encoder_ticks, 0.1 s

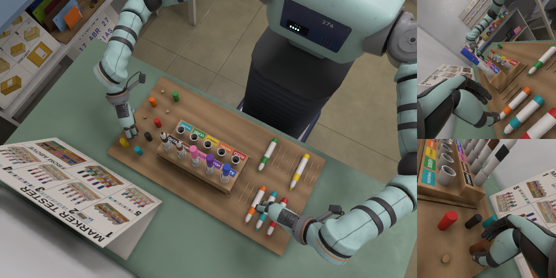R joints 48 66 -31 86 106 -69 -5, 586 -328 43, 0 0 -100, 74 67 0, 30, tips 13 18 105, 18 60 105, 4 61 105. L joints 71 50 -41 71 136 -89 -34, 597 157 113, 1 -17 -98, -5 98 -17, 27, tips 12 -19 105, 17 -59 105, 3 -59 105. Torso joints 186. Base. Camera 747 77 922, -28 -20 -94, -54 84 -2
2591,2800,1697,3024,3250,1261,1990,30,13,18,105,18,60,105,4,61,105,2851,2612,1580,2852,3597,1030,1661,27,12,-19,105,17,-59,105,3,-59,105,186,0,0,2048

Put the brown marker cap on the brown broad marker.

2591,2800,1697,3025,3250,1261,1990,21,13,24,105,18,56,105,4,56,105,2851,2612,1580,2852,3597,1030,1661,26,12,-19,105,17,-59,105,3,-59,105,186,0,0,2048
